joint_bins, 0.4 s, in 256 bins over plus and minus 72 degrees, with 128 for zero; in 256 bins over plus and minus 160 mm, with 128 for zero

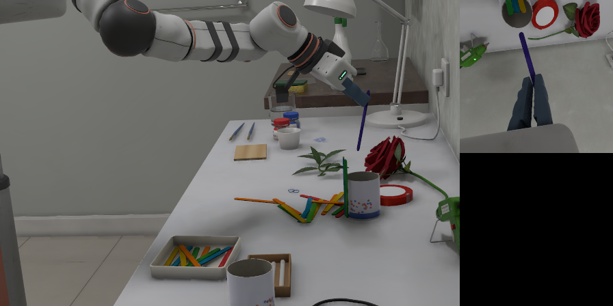R joints -14 58 99 24 -43 49, 472 -484 227, 68 -27 -68, 40 91 3, 8. Torso joints 868. Camera -521 -1447 500, 57 78 -26, 80 -60 -7

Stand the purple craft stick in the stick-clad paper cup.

137 120 122 129 126 116 16 128
